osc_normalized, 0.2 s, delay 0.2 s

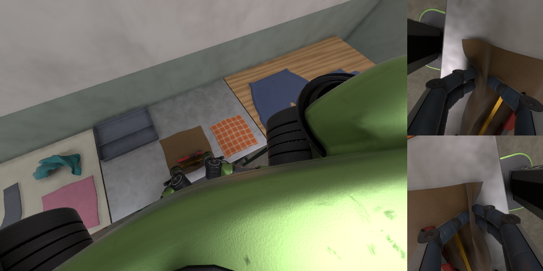R 220 -114 17, 1 0 -100, -99 16 -1, 5, tips 0 -16 146, 12 4 147, -12 7 147. L 216 64 16, 1 0 -100, 98 18 1, 18, tips 0 29 145, 12 -7 146, -12 -6 146. Base. Head -24 67. Camera 83 -24 861, 35 -16 -92, -40 -91 0

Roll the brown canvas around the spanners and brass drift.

[0.000, 0.000, 0.000, 0.000, 0.000, 0.000, 1.00, 0.000, 0.014, -0.001, 0.000, 0.000, 0.000, 0.000, -0.008, 0.001, 0.000, 0.000, 0.000, 0.000, 0.000, 0.000, 0.79, 0.000, 0.000, 0.000, 0.000, 0.013, 0.001, 0.000, 0.007, 0.000, 0.000, 0.000, 0.000, 0.000, 0.000]
